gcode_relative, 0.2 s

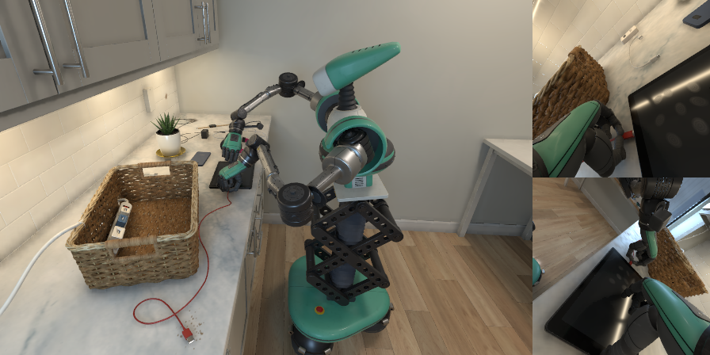R 500 -37 934, 16 6 -99, -6 100 5, 67, tips 15 -13 122, 15 94 127, 6 44 74, -10 40 66, -21 39 60. L 485 167 914, 5 11 -99, -96 -27 -8, 0, tips 13 -40 107, 19 -52 109, 6 -45 63, -10 -43 56, -22 -42 51. Base. Camera 273 1122 1494, 6 -88 -47, -100 -8 1

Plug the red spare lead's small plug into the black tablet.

T1 G91 G1 X0.1 Y2.0 Z0.2 A0.0 B0.0 C0.0 S52.4
T1 M100 (index) 0.0 1.1 -0.7
T2 G91 G1 X-1.1 Y-2.5 Z-0.8
